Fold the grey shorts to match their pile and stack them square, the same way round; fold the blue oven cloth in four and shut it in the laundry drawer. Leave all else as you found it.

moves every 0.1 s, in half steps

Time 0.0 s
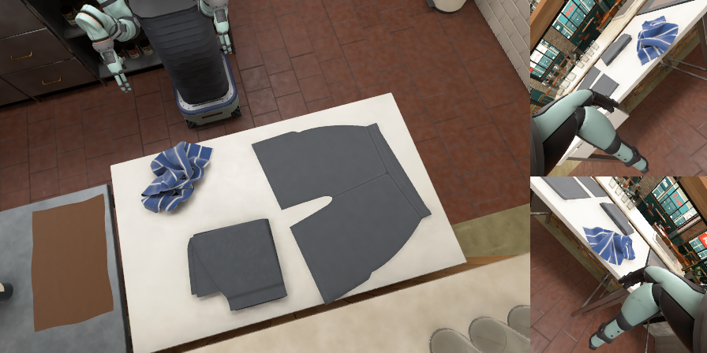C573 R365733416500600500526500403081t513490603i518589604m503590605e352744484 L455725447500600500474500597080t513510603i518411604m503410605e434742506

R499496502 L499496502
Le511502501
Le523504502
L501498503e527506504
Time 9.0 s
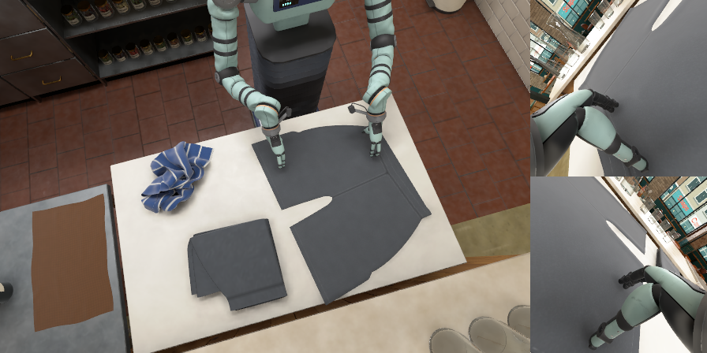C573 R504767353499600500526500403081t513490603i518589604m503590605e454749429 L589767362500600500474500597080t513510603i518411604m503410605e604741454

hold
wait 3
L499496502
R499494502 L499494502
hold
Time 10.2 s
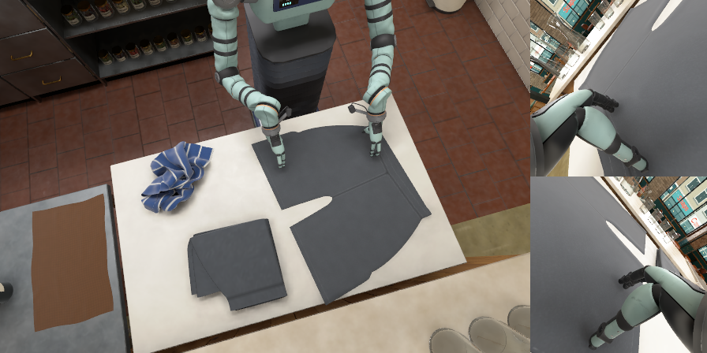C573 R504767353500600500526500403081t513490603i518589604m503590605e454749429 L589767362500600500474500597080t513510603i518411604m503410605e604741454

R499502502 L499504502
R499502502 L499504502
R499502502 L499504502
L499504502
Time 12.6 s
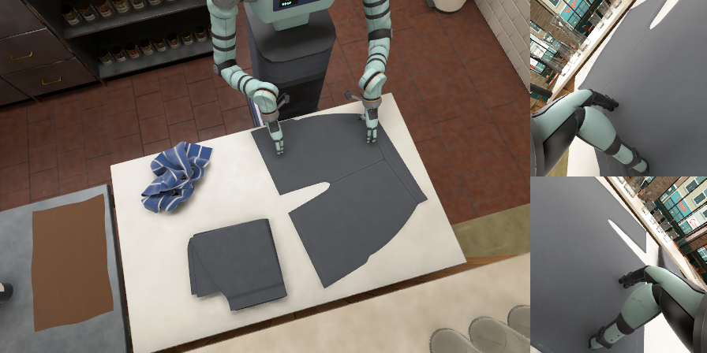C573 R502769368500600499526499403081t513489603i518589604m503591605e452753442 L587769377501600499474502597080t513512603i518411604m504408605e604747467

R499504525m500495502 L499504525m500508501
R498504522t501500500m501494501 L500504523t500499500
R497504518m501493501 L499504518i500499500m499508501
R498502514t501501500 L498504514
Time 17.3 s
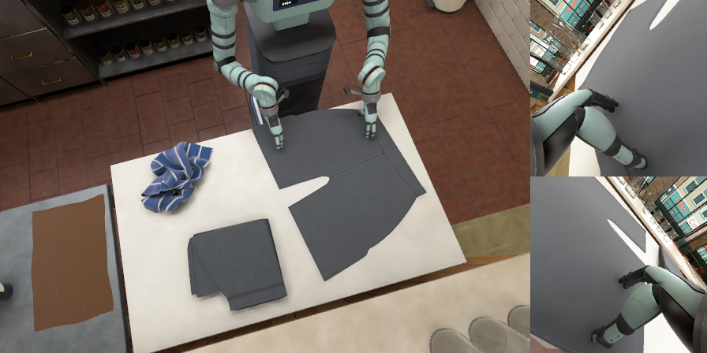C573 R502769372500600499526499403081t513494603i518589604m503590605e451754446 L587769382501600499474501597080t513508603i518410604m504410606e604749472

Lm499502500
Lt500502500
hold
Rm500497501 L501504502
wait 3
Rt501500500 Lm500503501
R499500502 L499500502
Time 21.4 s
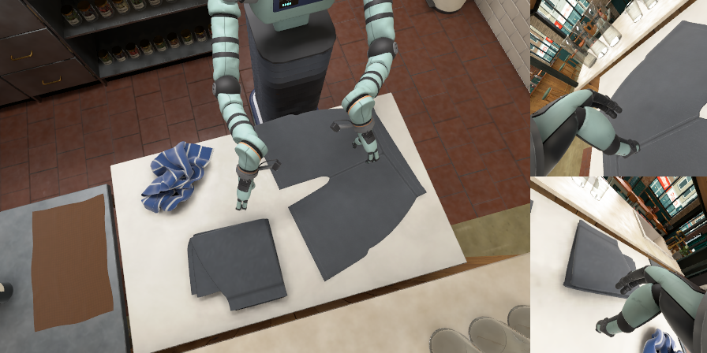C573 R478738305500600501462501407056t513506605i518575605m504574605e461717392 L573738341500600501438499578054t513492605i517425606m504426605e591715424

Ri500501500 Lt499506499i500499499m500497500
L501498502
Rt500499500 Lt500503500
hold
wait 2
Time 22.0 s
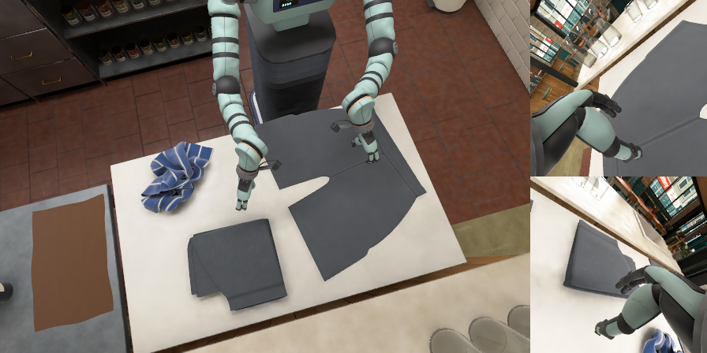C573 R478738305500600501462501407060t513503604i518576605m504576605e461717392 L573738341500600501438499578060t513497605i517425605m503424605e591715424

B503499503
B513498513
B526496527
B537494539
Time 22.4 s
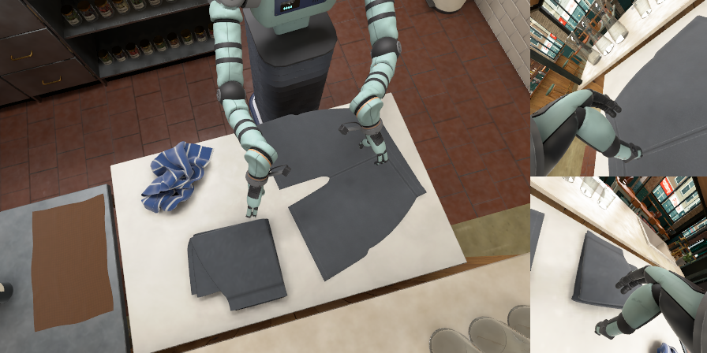C573 R486737299500600500466500406060t513503604i518576605m504576605e466716384 L579737340500600500435500576060t513497605i517425605m503424605e594714421

B546493548
B551492553
B551492554
B548493550
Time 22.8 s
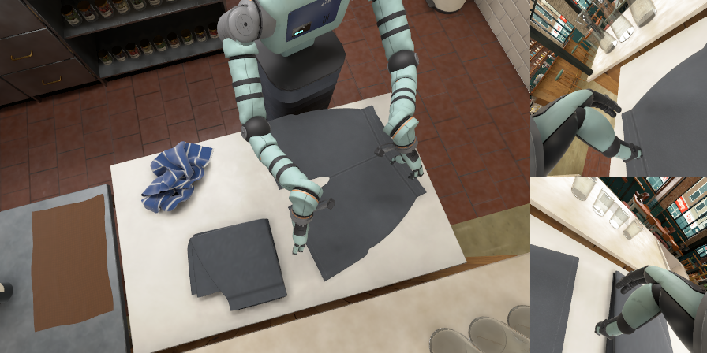C573 R523739270500600502483501401060t513503604i518576605m504576605e485716356 L608739326499600501422499563060t513497605i517425605m503424605e606714413

B540494542
B529496531
B516498517
hold
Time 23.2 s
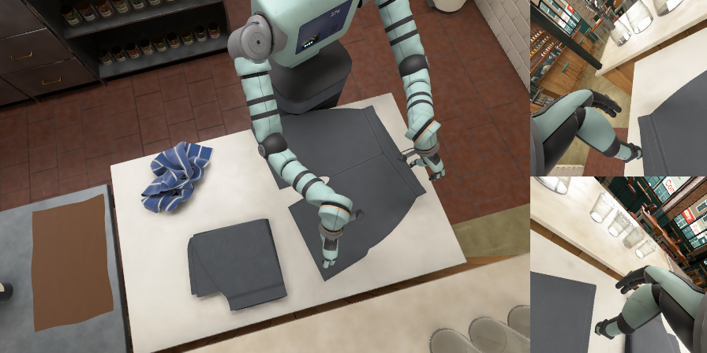C573 R539738263500600501490501400060t513503604i518576605m504576605e498717342 L620738325499600501418499557060t513497605i517425605m503424605e614716409

R500498504 L500496504 B497501497
L506504494 B492503490
B492503490
hold
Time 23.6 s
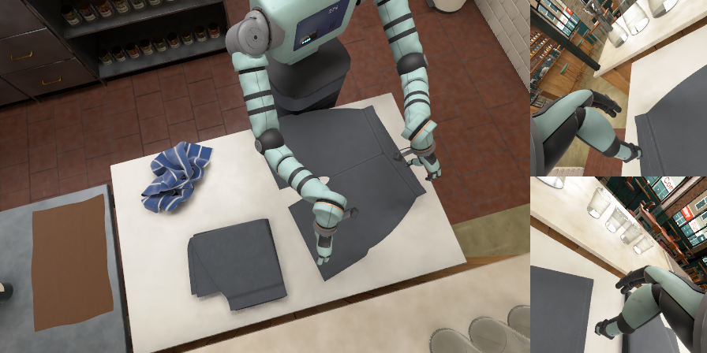C573 R536738265500600501488501401060t513503604i518576605m504576605e496717345 L617738325499600501419499559060t513497605i517425605m503424605e613715410

hold
hold
hold
hold
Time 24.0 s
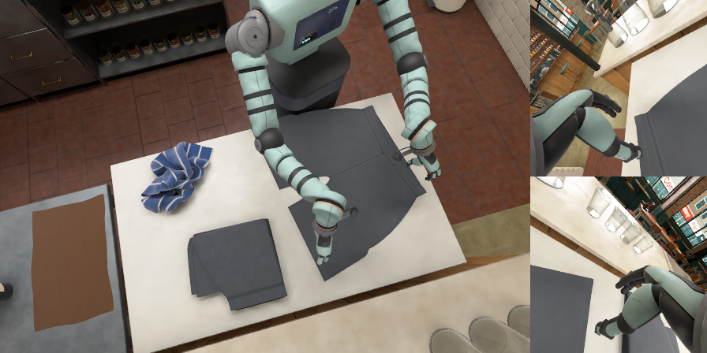C573 R535738264499600501488501401060t513503604i518576605m504576605e496717345 L617738325499600501419499559060t513497605i517425605m503424605e613715410

hold
hold
hold
hold
hold
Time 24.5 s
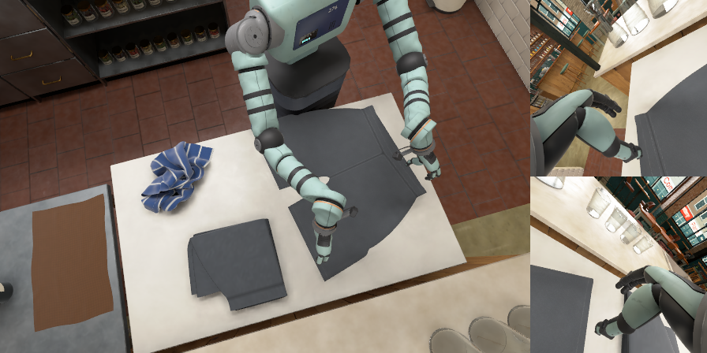C573 R535738265500600501488501401060t513503604i518576605m504576605e496717345 L617738325499600501419499559060t513497605i517425605m503424605e613715410

hold
hold
hold
hold
B498500500
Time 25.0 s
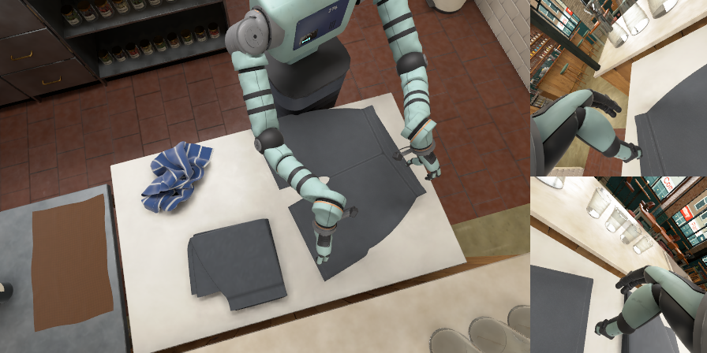C573 R535738265500600501488501401060t513503604i518576605m504576605e496717345 L617738325499600501419499559060t513497605i517425605m503424605e613715410

B490502500
B479504500
B473504500
B478503500
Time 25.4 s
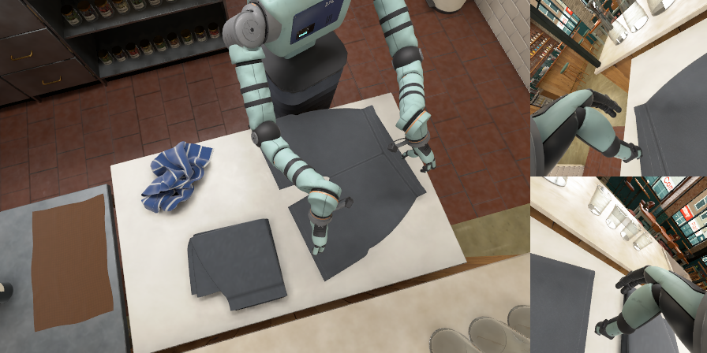C573 R532738274500600501488501401060t513503604i518576605m504576605e492717352 L614738334499600501419499559060t513497605i517425605m503424605e610715417

hold
hold
hold
hold
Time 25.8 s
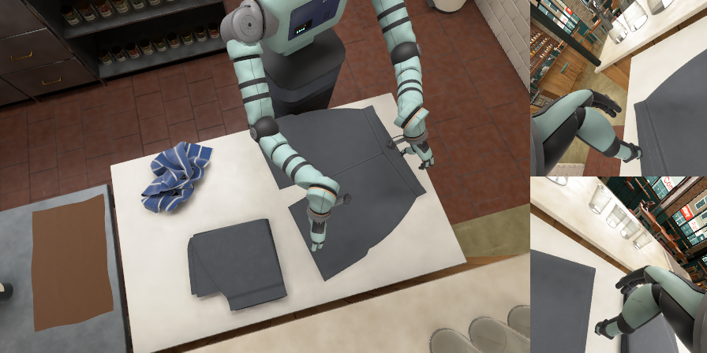C573 R532739273499600502488502401060t513503604i518576605m504576605e492716354 L614739334499600502419498559060t513497605i517425605m503424605e609714419

hold
hold
hold
hold
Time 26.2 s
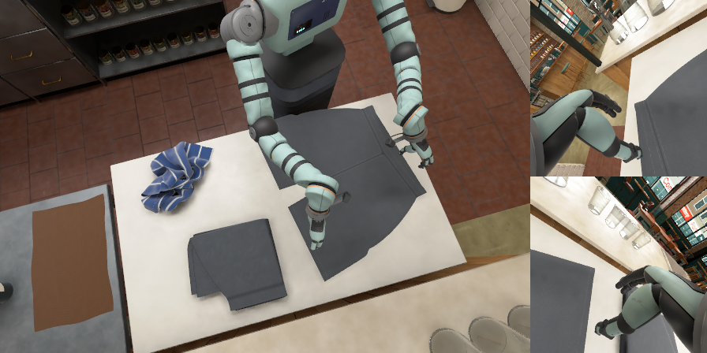C573 R531738275500600501488501401060t513503604i518576605m504576605e492717355 L613738335500600501419499559060t513497605i517425605m503424605e609715419

hold
hold
hold
R499492506 L499494506
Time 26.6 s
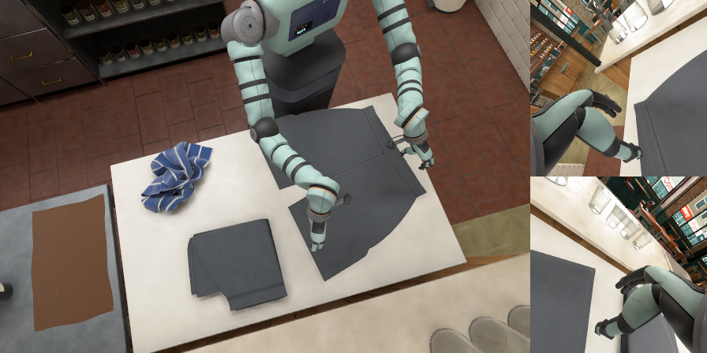C573 R532738274500600501488501401060t513503604i518576605m504576605e492717354 L613738334499600501419499559060t513497605i517425605m503424605e609715419

Re505506496 L499492506e500506496
Re506512494 Le502512492
Re508516491 Le502518489
R502494501e508518491 Le502520489
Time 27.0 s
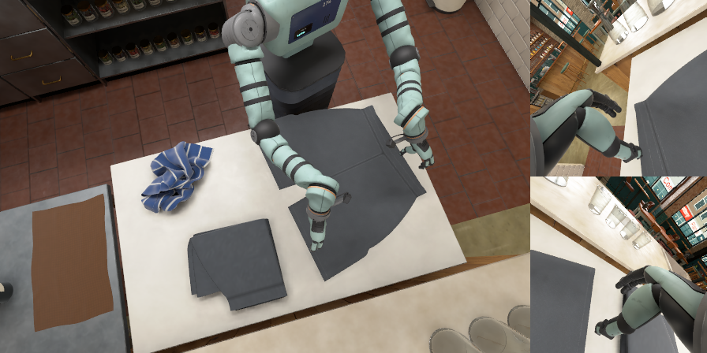C573 R532738274500600501488501401060t513503604i518576605m504576605e492720354 L613738335499600501419499559060t513497605i517425605m503424605e609718418

R501494503e509524489 Le501524487
Re512526488 L498492503e500528484
Re513528487 Le500530481
Re515530486 L500494504e500534481
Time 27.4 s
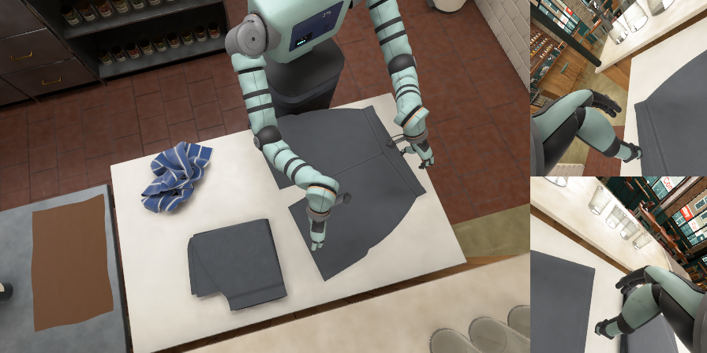C573 R532738274500600501488501401060t513503604i518576605m504576605e494726351 L613738335499600501419499559060t513497605i517425605m503424605e609724415

Re518532485 Le497534477
Re519532484 Le495536476
Re520532482 Le494536475
Re522532483 Le490536473
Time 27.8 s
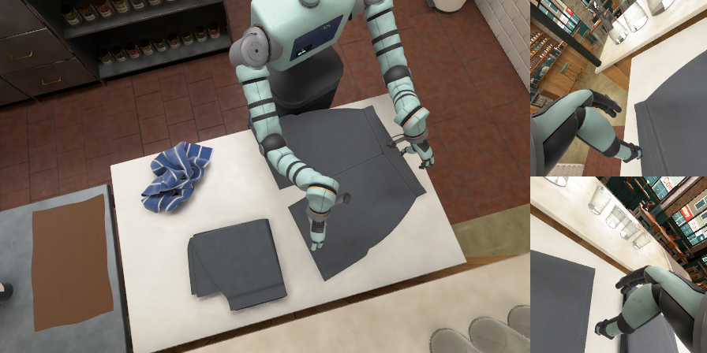C573 R532738274500600501488501401060t513503604i518576605m504576605e498734348 L613738335499600501419499559060t513497605i517425605m503424605e608733411

Re525530482 Le487536471
Re525530482 Le485536470
Re527530481 Le481536470
Re526528483 Le478534471
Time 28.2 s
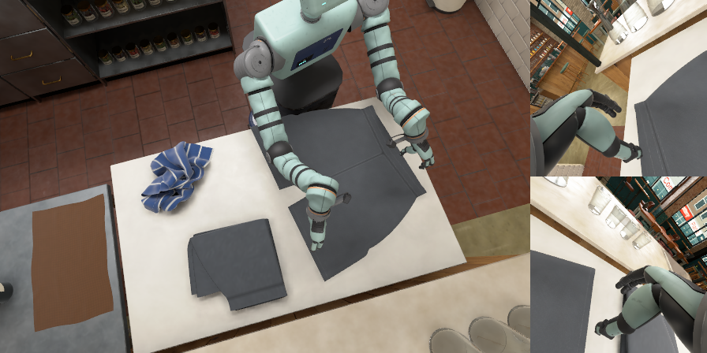C573 R532738274500600501488501401060t513503604i518576605m504576605e504742344 L613738335499600501419499559060t513497605i517425605m503424605e604742404

R500496504e524522484 Le474530473
R500496504e522518487 L498496503e466526475
Re519516488 L498498503e466520479
R501498503e513512489 Le475516483
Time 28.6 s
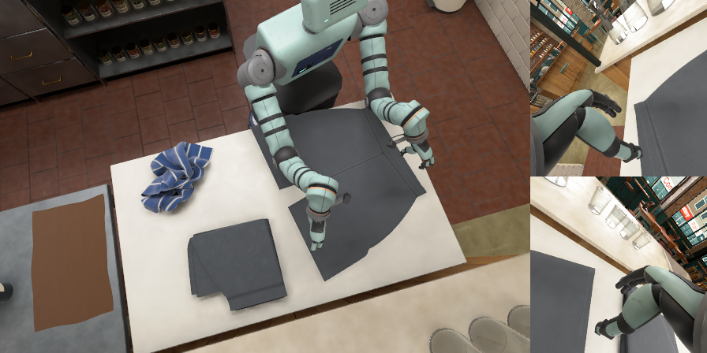C573 R531738274500600501488501401060t513503604i518576605m504576605e509747342 L613738335499600501419499559060t513497605i517425605m503424605e595748398

R501498503e510508492 L500498504e486510489
Re505506496 L500500504e494508494
Le504502498
hold
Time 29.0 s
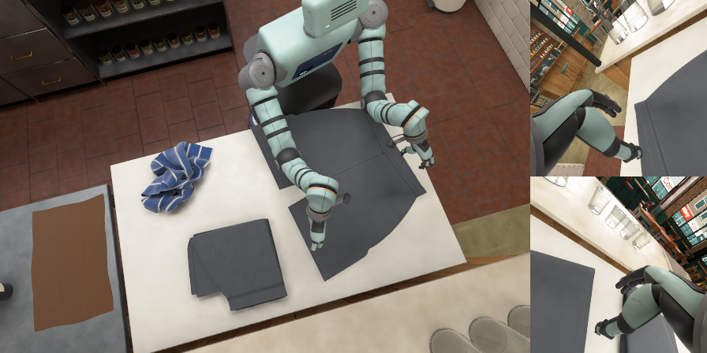C573 R532738274500600501488501401060t513503604i518576605m504576605e511748341 L613738335499600501419499559060t513497605i517425605m503424605e592750396

hold
hold
R507512492 L505510496
R513522482 L512522488e546506509
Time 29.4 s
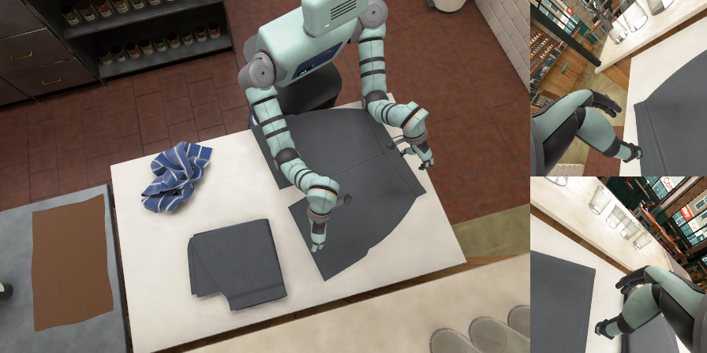C573 R532740273499600501488501401060t513503604i518576605m504576605e511748341 L614739334500600501419499559060t513497605i517425605m503424605e593750397

R520530475500498500500 L516530484e563506512
R523534469 L517534482e566502514
R524538468498498499500 L518538481497498501500e562498516
R525538466 L518540481e554496516
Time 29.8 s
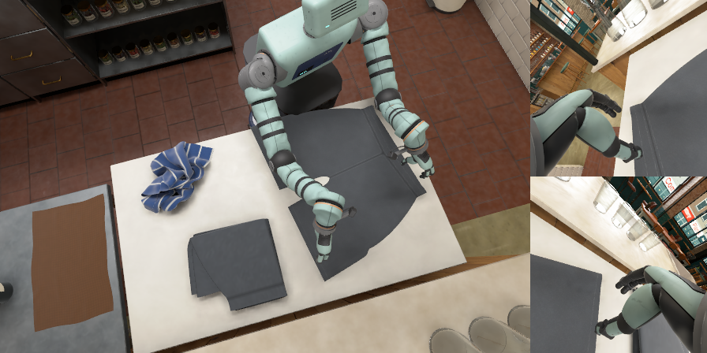C573 R538748265499600501489501401060t513503604i518576605m504576605e506747338 L618748329500600501419500558060t513497605i517425605m503424605e605751399

R523540465 L520542479e546496513
R524542463498498499500 L520542479e536494510
R525540466 L520540479e528492507
R523534469497498498500 L518536481498498499500e523492504
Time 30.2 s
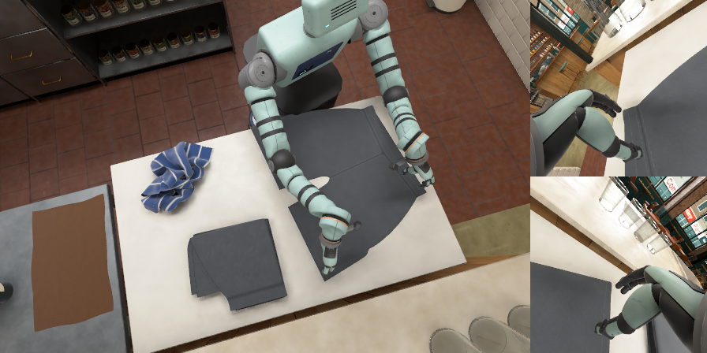C573 R543758257499600501490501401060t513503604i518576605m504576605e506742337 L622757323500600501418500558060t513497605i517425605m503424605e612750401

R520530475 L515530486
R517522480 L512522488
R508510491 L508510495
R502500501
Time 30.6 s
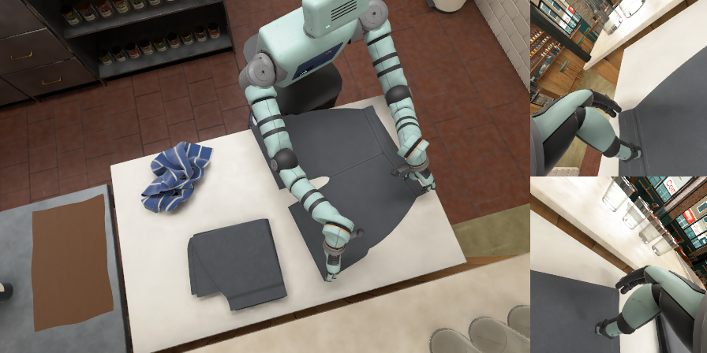C573 R545762252499600501491500400060t513503604i518576605m504576605e508738336 L624762321501600500418500557060t513497605i517425605m503424605e614749402

hold
hold
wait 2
R500496507
R499496509 L497498505
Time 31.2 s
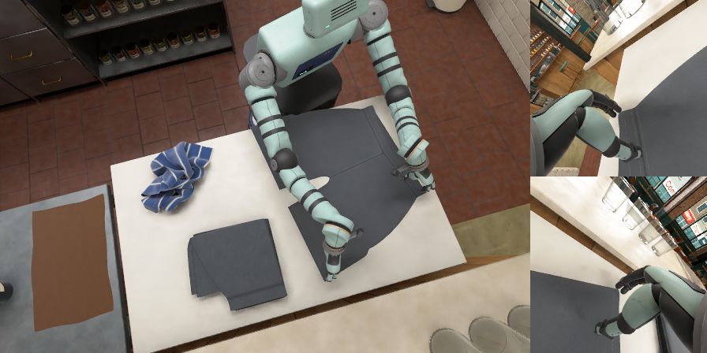C573 R546762252500600500491500400060t513503604i518576605m504576605e507739336 L624762321500600500418500557060t513497605i517425605m503424605e614749402

hold
R499498506
hold
hold
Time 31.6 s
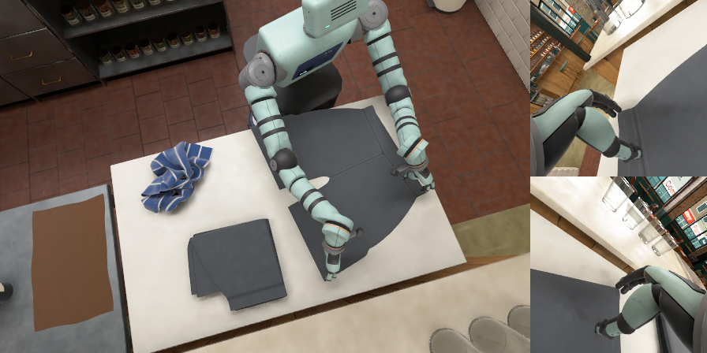C573 R545762253500600500491500400060t513503604i518576605m504576605e507739336 L624762321500600500418500557060t513497605i517425605m503424605e614750402

R500502504 L500502504
R500508504500498500500 L500510504
R500514504 L501516503499500502500
R501516503 L501518503
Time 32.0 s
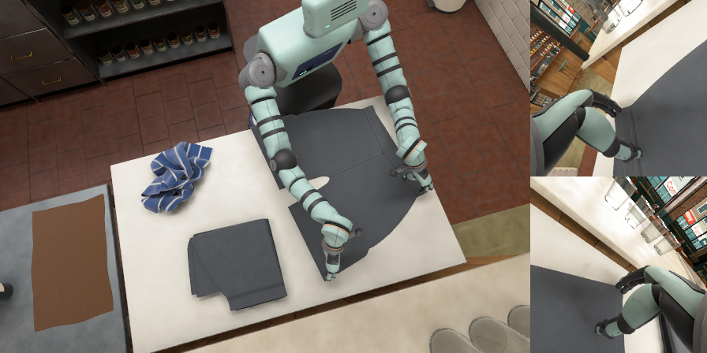C573 R546765253500600500491500400060t513503604i518576605m504576605e507740336 L624765321500600500418500557060t513497605i517425605m503424605e614751403

R502514504 L500516504
R501512505 L500512504
L500504504
L500500504
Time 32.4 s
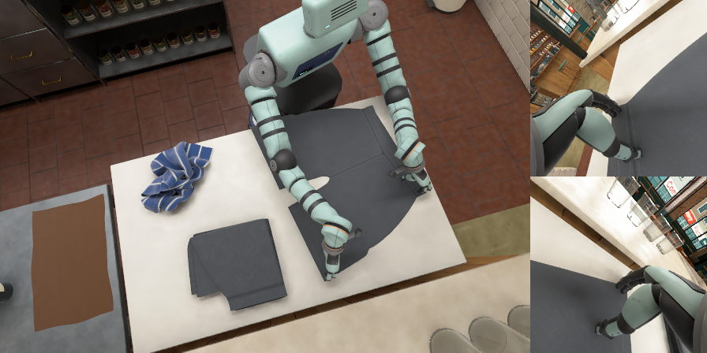C573 R546768253500600500492500400060t513503604i518576605m504576605e507741337 L624768321500600500418500557060t513497605i517425605m503424605e615753404

hold
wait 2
R498500503 L501498503
R498502503 L501502503
R499502506 L500504504
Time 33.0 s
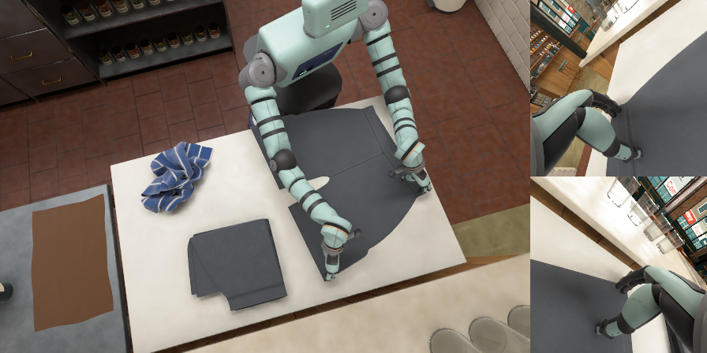C573 R546769252500600500491500400060t513503604i518576605m504576605e507741337 L624768321500600500418500557060t513497605i517425605m503424605e615753404

R499502506 L500504504
R500502504 L501504503
R500504504 L501504503
Lm500501501
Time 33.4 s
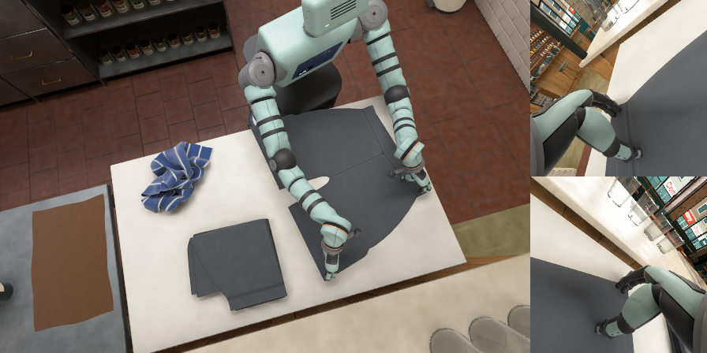C573 R546769253500600500492500400060t513504605i518576605m504576605e507742337 L624769321500600499418501558060t513497605i517425605m504424605e615753404

R501502503t500503500i500497500m500497500 Lt500498500i501503501m500503501
Rt500506500m500498500 Lt500495500i500504500m500502500
Rt501515499i500491500m500495500 Lt501485500i500511500m500506500
Rt501524497i500485499m500492499 Lt501474497i500517498m500509499
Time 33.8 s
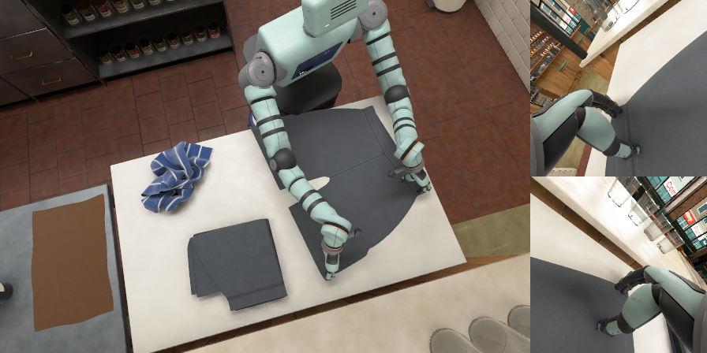C573 R546769253500600500492500400050t513509604i518570605m504573605e507742337 L624769321500600499418501558049t513491605i518430605m504427605e615753404

Rt501526496i499484498m500490499 L499502502t502470494i500521497m500512499
Rt501521496i500486498m500490499 Lt501476494i500517497m500512499
Rt500510498i500492499m500493500 L501502503t500488496m500509499
Rt500499501i500499500m500497501 Lt499501500i500502500m500503500
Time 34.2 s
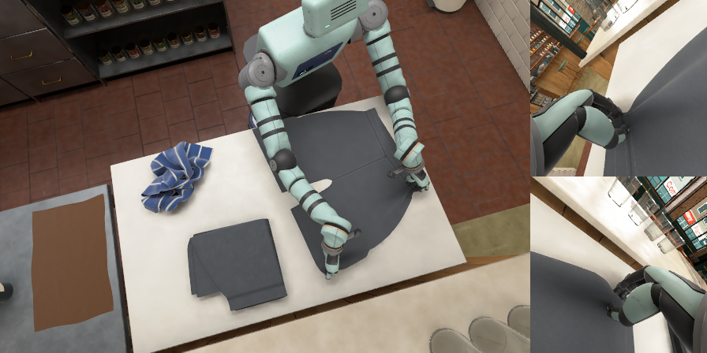C573 R546769253500600500492500400015t514531601i518556604m504562603e507742337 L624769321500600499418500558009t515466600i518448603m504441603e615753404

Rt499488503i500506501m500502501 Lt499514504i500492502m500496502
Rt499482503i500510502m500505502 Lt498520504i500486502m500493502
Rt499483502i500510501m499505501 Lt499519503i500486502m500492502
Rt499485501i500508501m499505501 Lt499516501i500488501m499493501
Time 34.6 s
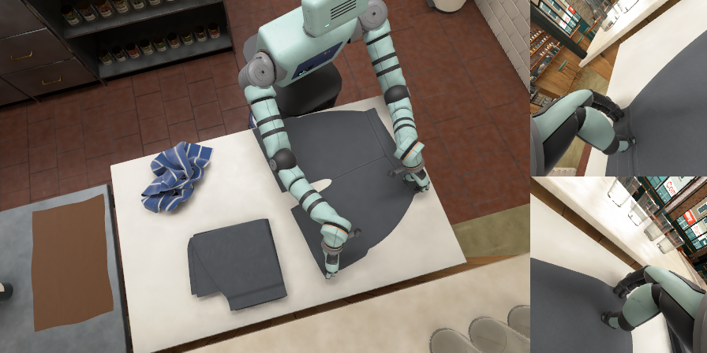C573 R546769253500600500492500400036t513516604i517565605m504565605e507742337 L624769321500600499418500558036t513484604i518436605m504435605e615753404

Rt499489500i500506500 Lt500512501i500492501
Rt500491500m500503501 Li500494500m499496501
Rt500499501i500499500m500499501 Lt500499500i500501500m500501501
Rt501506500i500497500 L501506503t500492499i500503500m500501500
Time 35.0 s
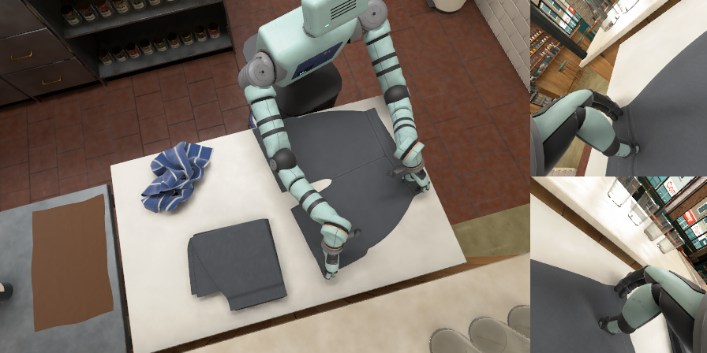C573 R546769253500600500492500400044t512510604i517568605m503565605e507742337 L624769321500600499418501558046t513491605i517432605m503433605e615753404

Rt501518498i500490499m500496500 Lt501480497i500511499m500505499
Rt502527493i500484497m500493498 Lt502470493i500518497m500509498
Rt503531490i500481495m500489497 Lt503468490i500521495m501511498
Rt502521493i500486496m500491498 Lt502477491i500517495m501511498
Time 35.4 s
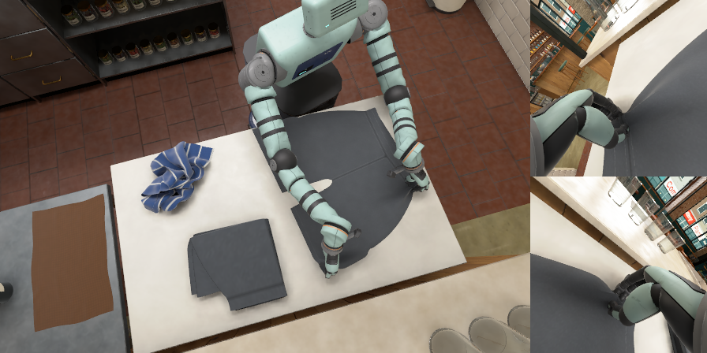C573 R546770253500600500492500400004t514537599i517551602m503556603e507742337 L624769321500600499418501558005t514464599i518448603m504443603e615753404

Rt500506499i500494499m500495500 Lt501491497i500509498m500507500
R500498504t499498502i500498501m500498501 Lt500499501i499504500m500502501
R500500504t499495503i500500501m500500502 L501504503t499502502i499502500
Rt499495503i500500501m500499501 Lt499503502i500501500m500500501
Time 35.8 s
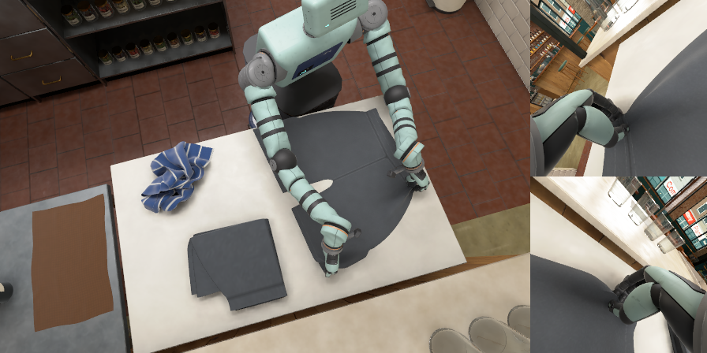C573 R546769253500600500492500400004t514536600i518551603m503554603e507742337 L624769321500600499418501558005t514465601i517449603m504446603e615753404

Rt499495503i500501501m500500501 Lt499503502i500501501
Rt500494502i500502501m500501501 Lt499505502i500499501m500499501
Rt500491502i500504501m500503501 L501506503t499508502i500496501m500497501
R499504502t499489502i500506501m500504501 Lt499511502i500494502m500496502
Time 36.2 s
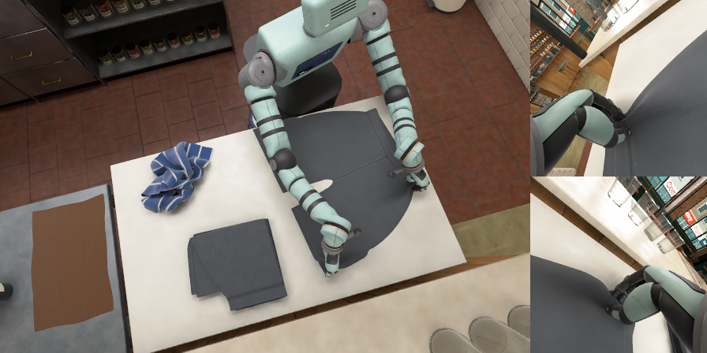C573 R546769253500600500492500400011t513529603i518553604m503554604e507742337 L624769321500600499418501558011t513470603i518448604m504446604e615753404

Rt499490501i500506501m500504501 Lt500510502i500493502
R499502502t499490501i500506501m500504501 Lt500510501i500493501m500496501
Rt500491501m500503501 Lt500508501i500494501m500496501
R501504503t500493501 Lt500507501i500494501
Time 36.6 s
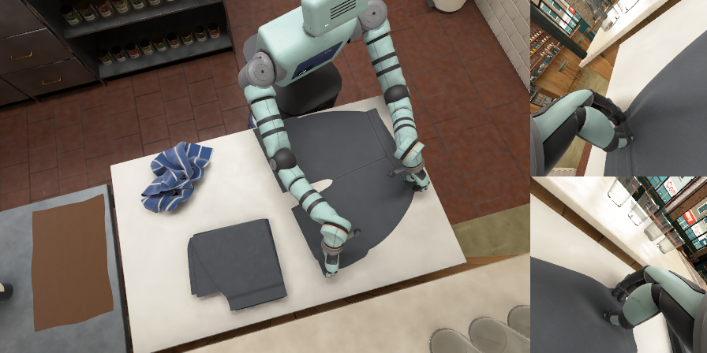C573 R546769253500600500492500400024t513521604i518558605m503557605e507742337 L624769321500600499418501558022t513478604i517444605m504443605e615753404

Rt500500501i500499501m500499501 L501506503t500501501i500499501m500501501
Rt500505500i500498500m500499500 Lt500495499i500501500m500501500
R499502502t502517496i500490498m500495499 Lt501486497i500507498m500504499
Rt503527490i500483494m500491497 Lt502478493i500513496m500506498
Rt503527488i499483493m500490496 Lt502479492i500514496m500507498
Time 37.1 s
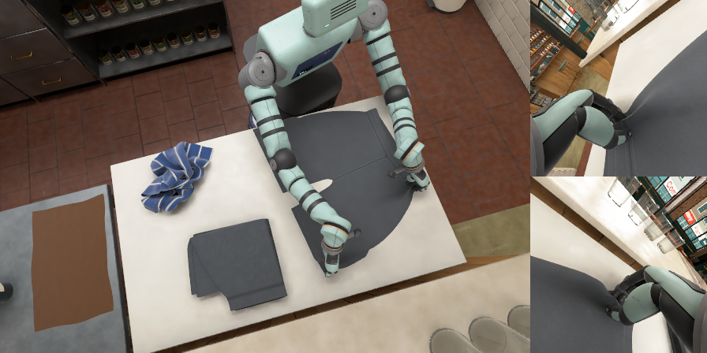C573 R546769253500600500492500400005t514534601i518549604m503553604e507742337 L624769321500600499418500557007t513468602i518449603m504446604e615753404

R500500504t502520490i499486494m500492497 Lt503478489i499515494m500508497
R500500504 Lt503479490i499514494m500507498
Rt503519490i500485494m501493498 Lt503479489i499515494
Rt503520489i500484493m501492497 Lt503478488i500516493m500506498
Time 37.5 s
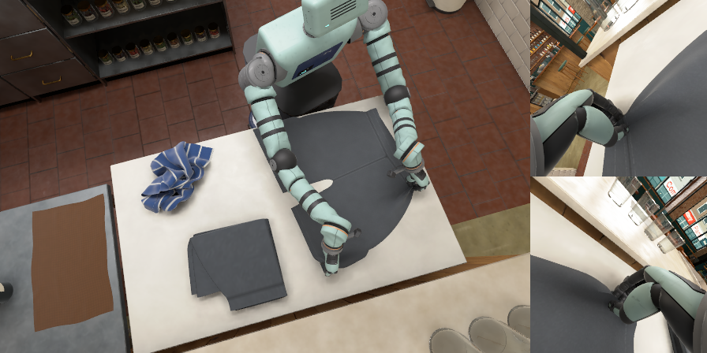C573 R546769253500600500492500400001t514536601i518549604m503550603e507742337 L624769321500600499418500558001t513465601i517451603m504450603e615753404

Rt503521489i500483493 Lt503478488i500517493m500507498
R501502503m500492497 L501506503
R501504503t502520490i496485494 Lt502479490i497516494
Rt502522489m500491497 Lt502477488m500508497
